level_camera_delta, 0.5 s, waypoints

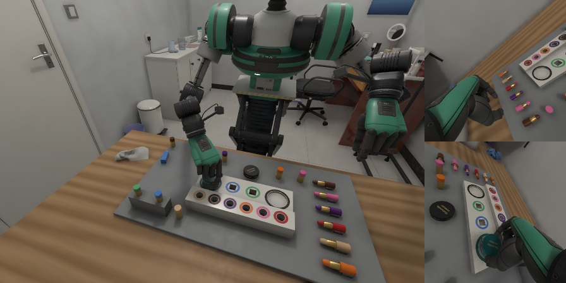R -7 445 434, 0 100 0, 53 0 -85, 32, tips 15 14 124, 15 77 126, 6 45 63, -10 43 56, -22 41 51. L 378 316 389, 0 100 1, 31 -1 95, 15, tips 15 -26 124, 15 -68 126, 6 -44 75, -10 -40 66, -22 -39 60. Base. Camera 1292, 0 59 81, 100 0 0

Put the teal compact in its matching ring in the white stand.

R499510498500500498485t501515498i501485497m500500500r500500500l500500500 L500500500500500500499t500500500i501500499m500500500r500500500l500499500 B500500500
